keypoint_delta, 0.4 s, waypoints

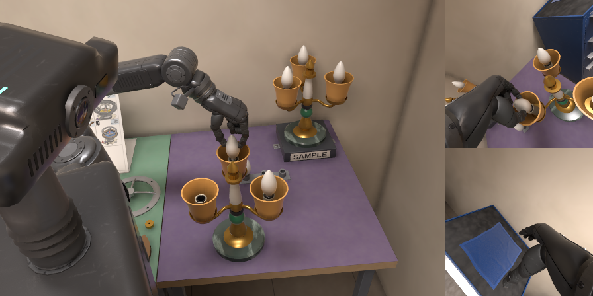R 307 300 -105, 0 100 0, 93 0 37, 96, tips 15 -12 123, 21 106 124, 4 106 125, -13 107 122, -28 104 102. L -19 546 701, 0 100 0, -99 0 15, 13, tips 13 -27 124, 16 -66 125, 7 -44 71, -10 -41 65, -21 -41 58. Base. Camera 811, -5 62 78, 100 8 0

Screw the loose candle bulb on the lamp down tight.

R500500500 L500500500512501499487501503t493488499i508512498m500500500r500500500l499500499 B500500500
